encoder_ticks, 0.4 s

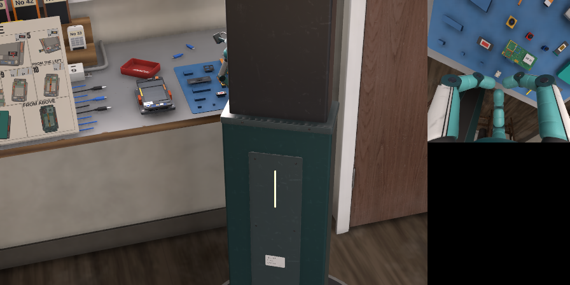R joints -29 -13 113 40 -98 95, 235 167 40, 0 0 -100, 50 -86 0, 15, tips 0 -16 136, 14 8 137, -14 8 137. Torso joints 821. Base. Camera -1395 -237 979, 80 24 -55, 26 -96 -5
1717,1895,3330,2507,936,3129,15,0,-16,136,14,8,137,-14,8,137,821,0,0,2048

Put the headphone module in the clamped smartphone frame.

1715,1894,3304,2503,965,3125,15,0,-15,136,14,7,137,-14,8,137,821,0,0,2048
